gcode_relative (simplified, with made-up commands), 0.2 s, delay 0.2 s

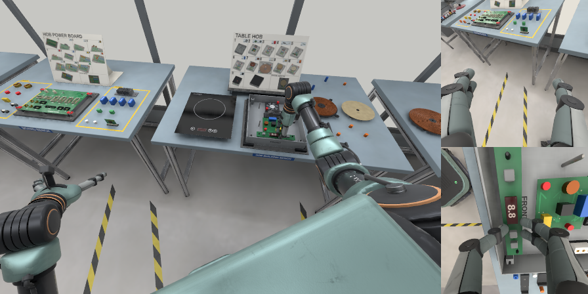R 530 -505 926, 1 -2 -100, 86 -50 2, 19, tips 0 -19 145, 12 17 146, -12 17 146. L 509 293 1067, 80 13 -59, -2 -97 -24, 126, tips 0 75 145, 12 -74 147, -12 -74 147. Base. Head -22 52. Camera 123 -29 1537, 57 -23 -79, -37 -93 0

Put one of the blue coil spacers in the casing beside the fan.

T1 G91 G1 X0.0 Y-0.1 Z14.8 A0.0 B0.0 C0.0 S23.2
